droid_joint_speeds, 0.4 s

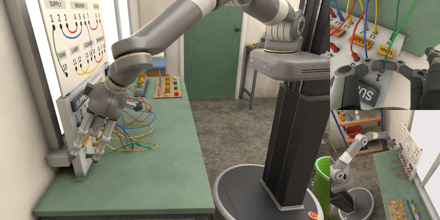R joints -35 65 -4 54 -55 57 -54, 817 325 166, 55 -28 -79, -1 94 -34, 0, tips 0 -12 155, 30 102 173, 0 6 156, -30 108 170. Torso joints 820. Camera 623 925 479, -5 -91 -41, -100 8 -4

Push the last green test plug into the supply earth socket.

[-0.07, -0.18, -0.03, 0.32, -0.02, -0.11, 0.18, 0.82, 0.000, -0.047, 0.012, 0.000, 0.044, -0.032, 0.000, 0.066, 0.019, 0.000, 0.018, -0.015, 0.000]
